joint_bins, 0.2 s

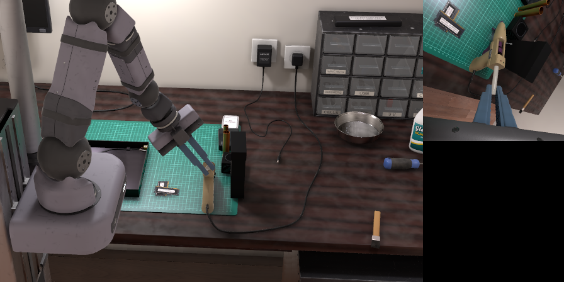R joints -64 19 137 95 -26 29, 332 289 147, 53 11 -84, 75 39 53, 9. Torso joints 804. Camera 418 -1163 1175, -4 84 -55, 100 6 1

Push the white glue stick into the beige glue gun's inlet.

127 131 126 128 128 130 1 128
